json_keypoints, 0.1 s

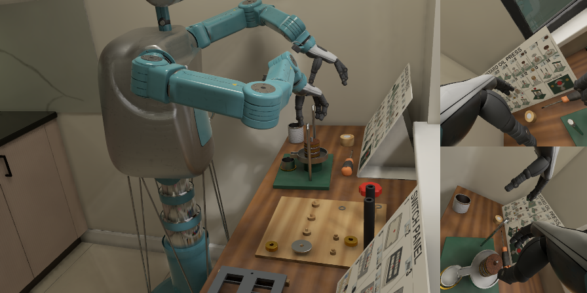R 472 13 195, 0 1 -100, 80 60 1, 59, tips 15 9 124, 24 84 126, 7 84 125. L 543 166 263, 0 0 -100, -100 -8 0, 96, tips 15 12 123, 24 -105 124, 6 -106 125. Base. Camera 380 -1303 680, -14 91 -39, 99 10 -12
{"right": {"points": [471.8, 12.7, 314.8, 440.4, -10.6, 194.5, 504.0, 37.2, 195.0], "thumb": [14.7, 9.2, 124.2], "index": [24.1, 83.8, 125.6], "middle": [6.7, 83.6, 125.4]}, "left": {"points": [542.9, 165.9, 382.7, 485.3, 161.0, 262.6, 600.9, 170.2, 262.7], "thumb": [15.2, 12.0, 123.1], "index": [23.9, -105.4, 124.4], "middle": [6.0, -106.2, 125.3]}, "base": [0.0, 0.0, 0.000]}

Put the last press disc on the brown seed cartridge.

{"right": {"points": [470.6, 6.7, 366.8, 438.4, -17.2, 246.7, 502.9, 31.4, 246.9], "thumb": [14.8, 9.0, 124.2], "index": [24.1, 84.4, 125.6], "middle": [6.6, 84.2, 125.4]}, "left": {"points": [542.9, 165.8, 382.3, 485.2, 161.0, 262.3, 600.9, 170.1, 262.4]}, "base": [-0.2, -0.2, 0.000]}
